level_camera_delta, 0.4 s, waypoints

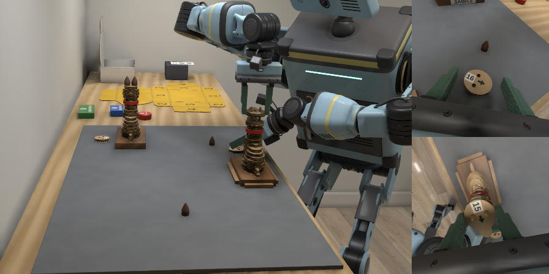R 141 330 1321, 0 100 0, -100 0 -4, 48. L 123 472 1497, -71 56 43, 52 0 85, 73. Base. Camera 515, 1 30 96, 100 -4 0

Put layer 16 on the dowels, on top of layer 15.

R500519501500500500491 L493517505500500500500 B500500500
